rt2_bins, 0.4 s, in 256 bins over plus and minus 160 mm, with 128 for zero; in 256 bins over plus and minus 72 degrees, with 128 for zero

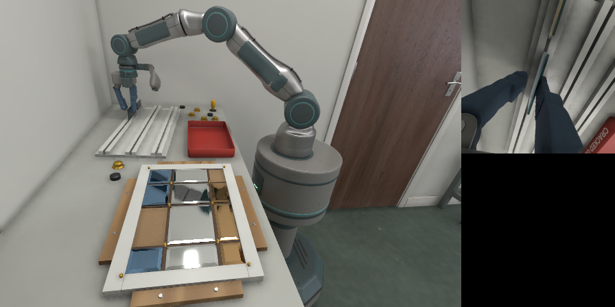R 683 -226 55, 0 0 -100, -100 7 0, 21. Base. Camera 440 808 405, -17 -86 -48, -99 15 8

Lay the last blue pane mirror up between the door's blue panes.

0 128 128 125 128 128 128 255 128 128 128
